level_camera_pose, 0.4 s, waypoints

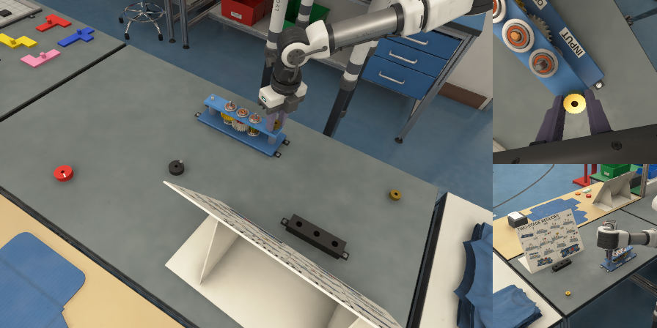R 127 578 591, -1 100 1, 84 0 54, 27. Base. Camera 662, 7 79 61, 100 -9 0
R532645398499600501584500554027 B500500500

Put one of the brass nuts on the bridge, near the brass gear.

R532645398499600500593501463000
